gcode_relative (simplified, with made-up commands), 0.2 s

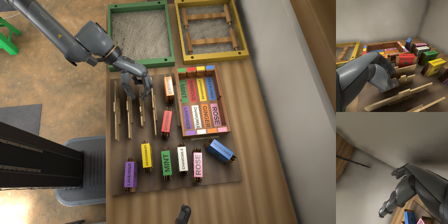R 530 -241 336, 75 66 1, 64 -72 -26, 96, tips 17 -13 122, 29 106 124, 6 107 125, -18 107 121. L 399 142 92, -1 -60 -80, -100 0 1, 18, tips 17 -30 123, 25 -64 125, 6 -64 125, -13 -40 66. Camera 471 -152 722, 3 34 -94, 99 -10 0

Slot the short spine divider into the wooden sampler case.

T2 G91 G1 X0.2 Y-0.5 Z-11.2 A0.0 B0.0 C0.0 S12.0
T2 M100 (thumb) -0.4 -3.4 -0.1
T2 M100 (index) 0.0 5.2 0.0
T2 M100 (middle) 0.0 4.2 -0.1
